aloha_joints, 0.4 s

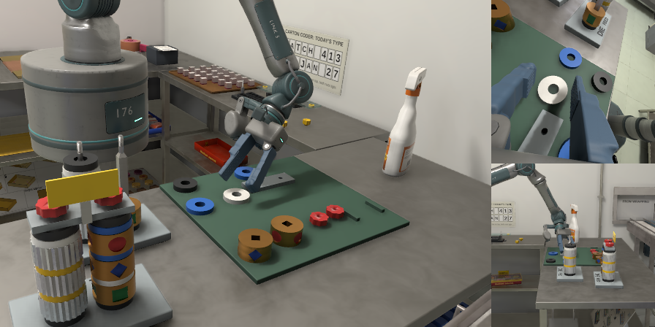R joints -6 63 87 -52 64 -38, 589 -114 58, -17 -73 -66, -98 17 7, 60. Torso joints 249. Camera 1083 -844 477, -48 78 -41, 83 55 7
[-0.110, 1.091, 1.519, -0.907, 1.109, -0.657, 0.67, 0.249]

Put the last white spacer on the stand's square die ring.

[-0.111, 1.146, 1.490, -0.918, 1.092, -0.634, 0.67, 0.249]
